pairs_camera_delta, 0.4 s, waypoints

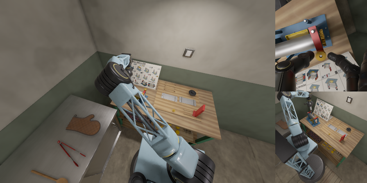R -104 -112 1002, -2 62 78, -66 -60 45, 34, tips 0 -30 176, 30 119 162, 0 27 178, -30 124 157. Base. Head 17 52. Camera 1775, 1 -62 -79

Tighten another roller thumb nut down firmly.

position x=+0 y=+0 z=+0 rotation rx=+0.9 ry=-25.4 rz=-32.3 grip=-1 thumb thumb_x=+0 thumb_y=+0 thumb_z=+0 index index_x=+0 index_y=+6 index_z=-6 middle middle_x=+0 middle_y=+0 middle_z=+0 ring ring_x=+0 ring_y=+0 ring_z=+0 | base forward=+0 left=+0 turn_left=+0.0 | head pan=-0.1 tilt=+0.0
